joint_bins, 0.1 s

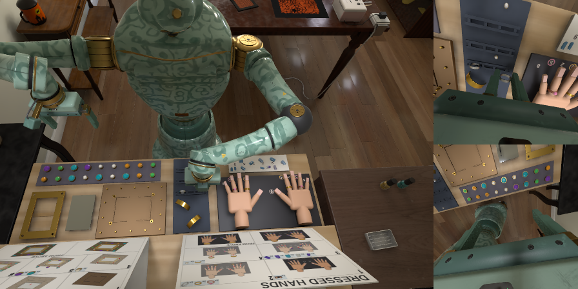R joints 141 70 -93 129 -110 134 -167, 368 -295 1045, 0 0 -100, 0 -100 0, 110. L joints 111 25 -104 102 121 -93 103, 503 82 842, 0 0 -100, 1 100 0, 25. Torso joints 205. Base. Camera 784 75 1682, -47 7 -88, 5 100 5

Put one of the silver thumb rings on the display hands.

128 128 128 128 128 128 128 255 132 141 130 135 132 123 115 50 128 128 128 128
